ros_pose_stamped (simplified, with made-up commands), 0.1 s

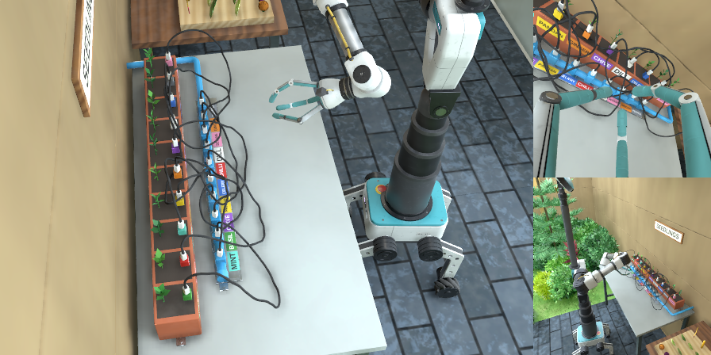R 508 155 1050, 88 -12 -46, -2 -98 21, 35, tips 0 -23 199, 21 12 200, -21 12 199. Base. Camera 526 1398 2294, 0 -62 -78, -100 -1 0
pose: {position: {x: 0.5077, y: 0.1555, z: 1.0503}, orientation: {x: 0.854, y: 0.044, z: 0.510, w: 0.095}}
gripper: {position: 0.0346}
thumb: {thumb_x: 0.0000, thumb_y: -0.0235, thumb_z: 0.1993}
index: {index_x: 0.0207, index_y: 0.0121, index_z: 0.1995}
middle: {middle_x: -0.0205, middle_y: 0.0118, middle_z: 0.1994}
base: {forward: 0.0000, left: 0.0000, turn_left: 0.000}

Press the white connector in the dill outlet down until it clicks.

finished: true
